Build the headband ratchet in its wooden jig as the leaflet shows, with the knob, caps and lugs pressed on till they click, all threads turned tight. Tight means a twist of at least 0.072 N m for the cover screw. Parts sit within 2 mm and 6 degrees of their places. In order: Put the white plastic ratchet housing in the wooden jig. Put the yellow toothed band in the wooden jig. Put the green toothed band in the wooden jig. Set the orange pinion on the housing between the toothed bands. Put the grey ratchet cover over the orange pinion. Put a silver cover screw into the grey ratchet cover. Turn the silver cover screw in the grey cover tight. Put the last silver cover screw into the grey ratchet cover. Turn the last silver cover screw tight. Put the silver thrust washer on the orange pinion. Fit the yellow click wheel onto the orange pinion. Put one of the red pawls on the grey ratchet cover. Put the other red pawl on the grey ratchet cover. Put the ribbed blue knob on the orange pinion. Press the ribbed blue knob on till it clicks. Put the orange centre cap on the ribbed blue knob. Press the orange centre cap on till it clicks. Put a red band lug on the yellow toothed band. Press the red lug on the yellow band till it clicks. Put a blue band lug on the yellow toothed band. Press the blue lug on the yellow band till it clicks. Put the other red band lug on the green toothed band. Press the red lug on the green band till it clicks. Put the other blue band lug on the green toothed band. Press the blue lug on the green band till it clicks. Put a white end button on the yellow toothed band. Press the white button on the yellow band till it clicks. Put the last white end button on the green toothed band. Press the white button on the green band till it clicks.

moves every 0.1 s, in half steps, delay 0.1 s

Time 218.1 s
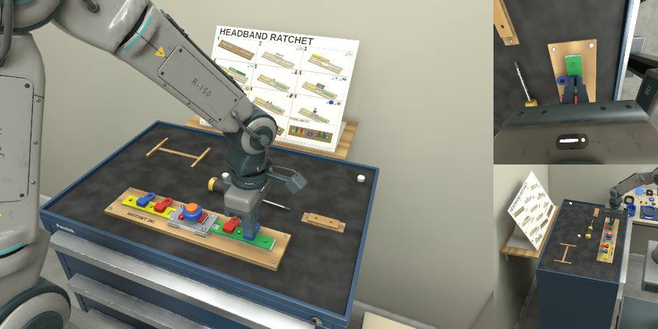C535 R500629373501600502461502408004e445512338

R504502503500500500500
hold
hold
hold
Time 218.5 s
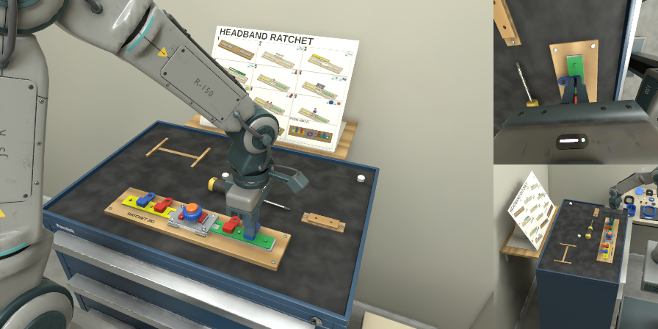C535 R500629373501600502461502408004e444512337

hold
R500502500
R500500500
R497490508498496501500
R493472523498490501500
R485468552498478501500
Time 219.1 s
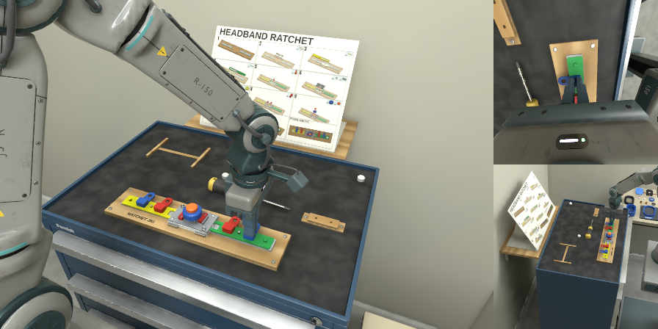C535 R500628374500600501462501408004e444512337

R477480585500466500500
R471496605500458500529
R468500613500456500500
R468500613500456500500
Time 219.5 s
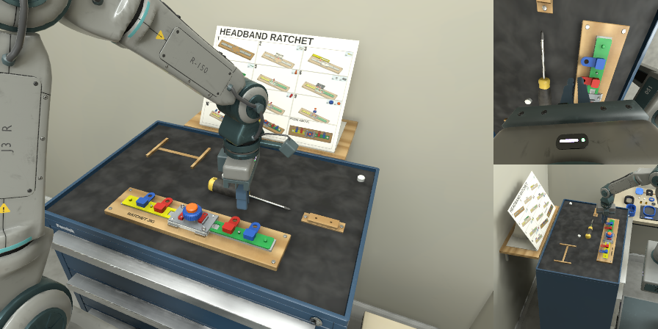C535 R494624393500600501488501401033e443514345

R469500615500454500500
R470502612500456500500
R471502605502458499500
R474508584502466499500
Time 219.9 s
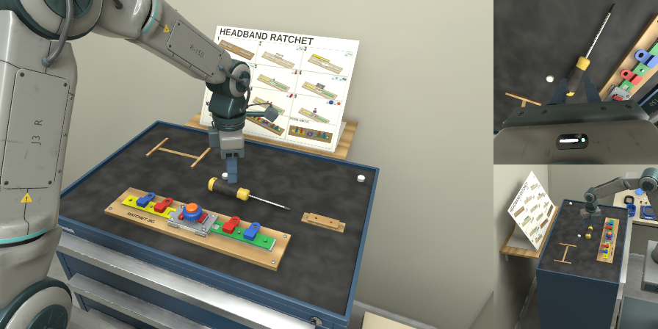C535 R488624418500600500522500402033e445521358

R483520557500476500500
R492522530500486500500
hold
R500500500
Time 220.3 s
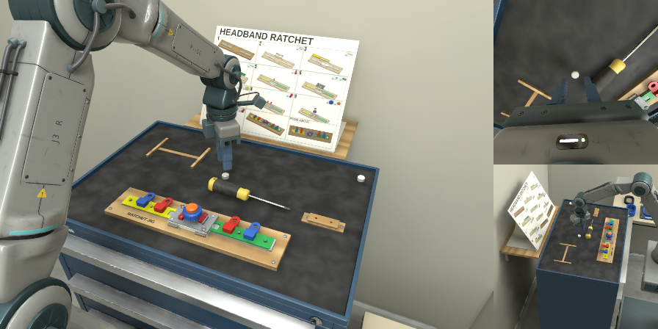C535 R485627429500600500537500407033e445525364

hold
hold
R499506498500486500500
R501512497502474499500
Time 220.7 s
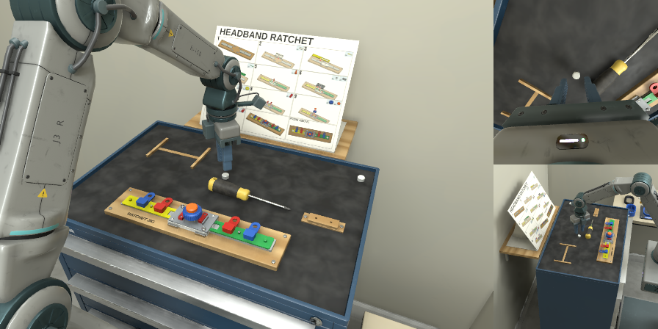C535 R485627429500600500538500408033e446524363

R501522497502480499500
R500528500500492500500
R500532500
R500532500
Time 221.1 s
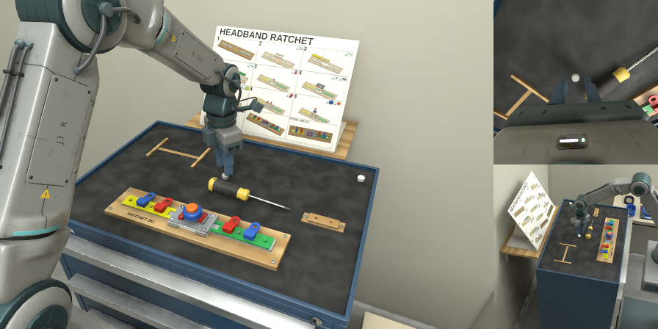C535 R484631428501600501549501413033e447525364

R501524497
R500514500
R500508500
hold
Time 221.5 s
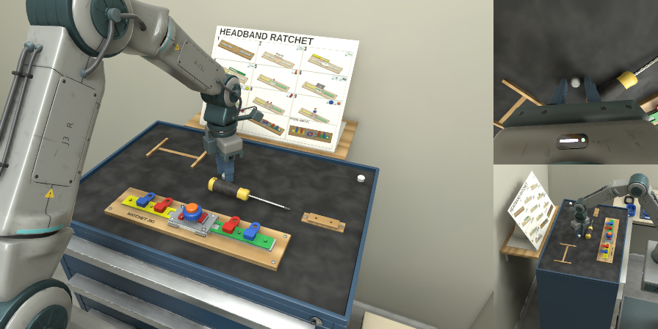C535 R485636428501600501549501413033e448527366

hold
R500504500500500500467
hold
hold
hold
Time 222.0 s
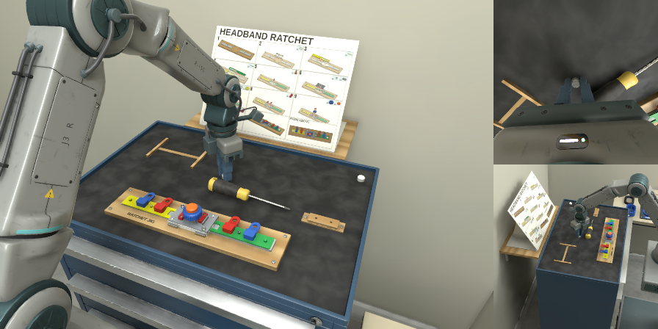C535 R485636428501600501549501413017e448527366

R500490500
R500466500
R484448490500504500500
R456442474500514500500
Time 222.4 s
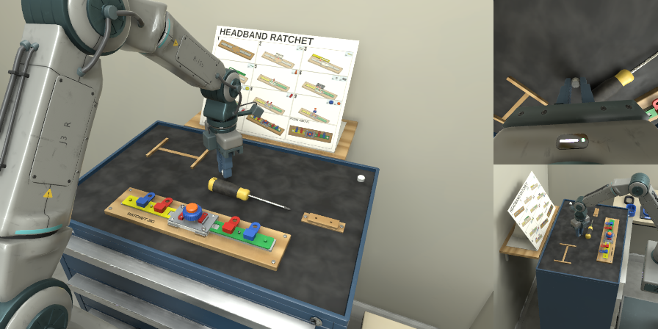C535 R483630428501600501548501412017e446524363

R431456463500524500500
R413480453500528500500
R408496449500528500500
R406500448499528503500
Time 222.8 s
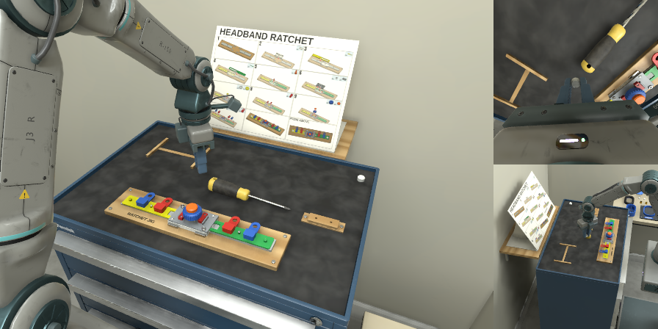C535 R469625419501600501532501405017e438518354

R406500448499530503500
R406500448500530500500
R409500451500528500500
R417502453500526500500
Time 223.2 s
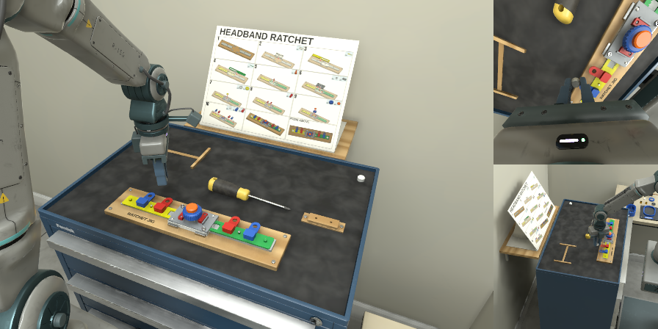C535 R448625408501600501511501401017e430512343

R435510463499522503500
R457520476499516503500
R477520489500508500500
R491510495
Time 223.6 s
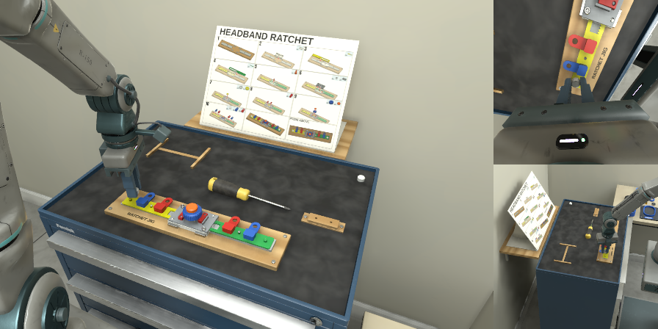C535 R435628401501600501496501400017e426510337

R499502498500500500500
hold
hold
hold
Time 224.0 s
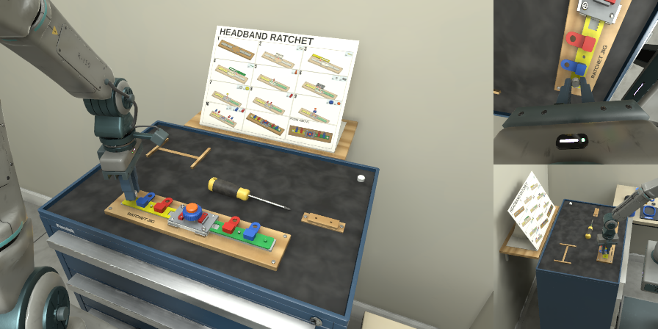C535 R435628401500600501496501400017e426510337

R493502499
R487506500
R487506502
R492504502
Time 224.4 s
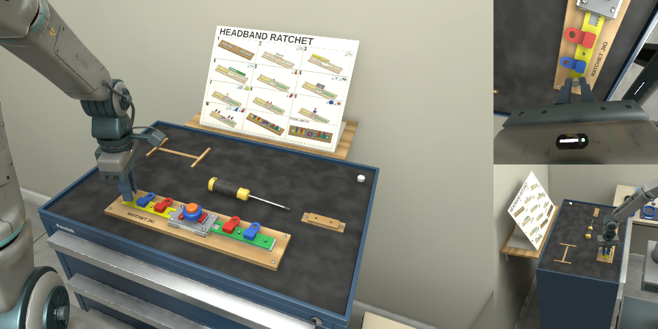C535 R433629401501600501496501400017e425510337

R497504499
R499506498
R500508500
R500508500
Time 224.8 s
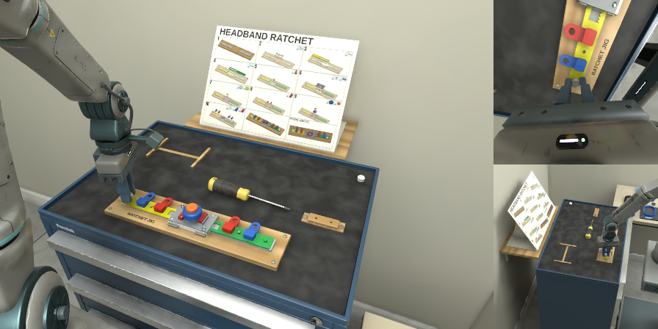C535 R433630401501600501496501400017e425510338

R500508500
R500510500
hold
hold
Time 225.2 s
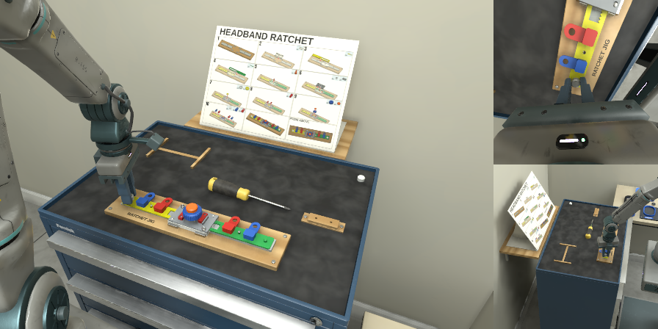C535 R433632401501600501496501400017e425511339

hold
hold
R500502500500502500510
R500502500500502500509
hold
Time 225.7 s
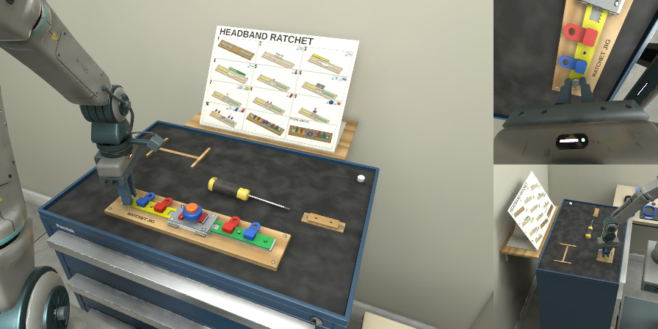C535 R433632401501600501495501400027e425511339

hold
R500492500
R500480500
R500478500
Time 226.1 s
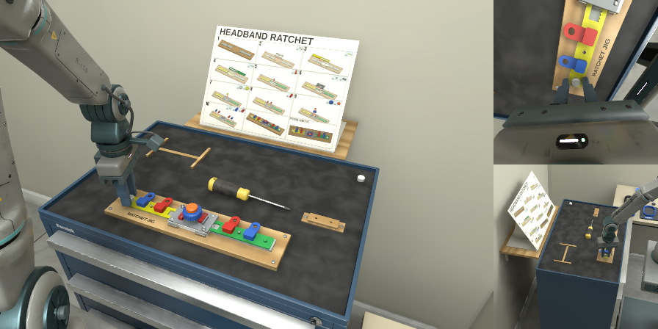C535 R433631401501600501495501400026e425511339

R502486499
hold
hold
R500500500500498500481
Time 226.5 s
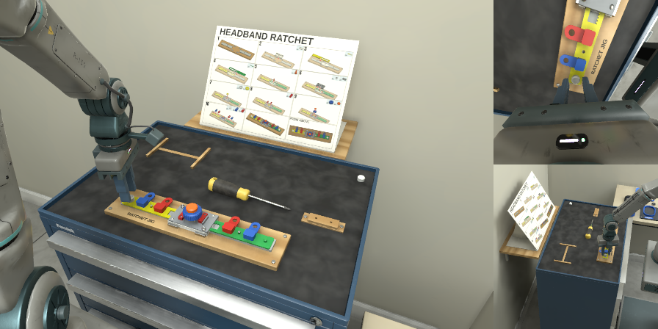C535 R433628401501600501495501400026e425510337

hold
hold
hold
R500502500
R500508500
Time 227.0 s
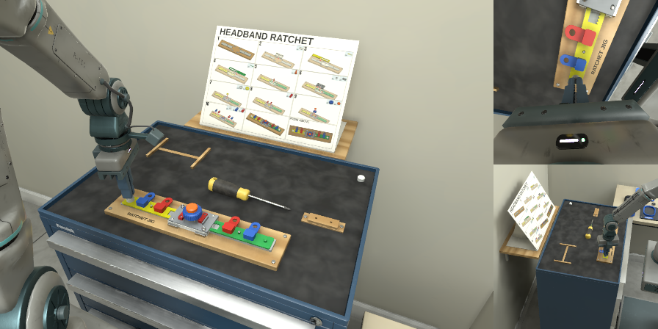C535 R433628401501600501496501400003e425510337

R500514500
R500518500
R502524499
R502528499
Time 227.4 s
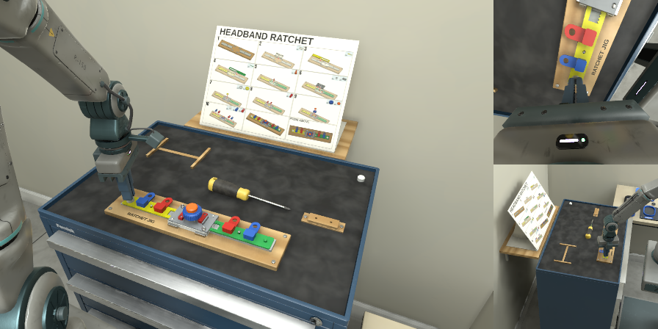C535 R433630401501600502496502400003e425510338

R502534499
hold
hold
hold
